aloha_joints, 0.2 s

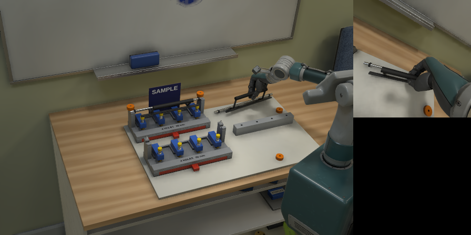R joints 84 69 -90 77 72 -48 45, 636 -453 72, 8 18 -98, 90 -44 0, 0, tips 15 42 123, 23 51 125, 5 49 123, -10 40 59, -21 40 54. Torso joints 565. Camera -320 953 1197, 56 -57 -60, -69 -72 4
[1.459, 1.203, -1.573, 1.344, 1.265, -0.840, 0.793, 0.00, 0.015, 0.042, 0.123, 0.023, 0.051, 0.125, 0.005, 0.049, 0.123, -0.010, 0.040, 0.059, -0.021, 0.040, 0.054, 0.565]

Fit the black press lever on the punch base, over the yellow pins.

[1.526, 1.199, -1.570, 1.370, 1.264, -0.911, 0.808, 0.00, 0.017, 0.056, 0.118, 0.021, 0.045, 0.122, 0.005, 0.045, 0.121, -0.010, 0.041, 0.057, -0.021, 0.041, 0.052, 0.565]
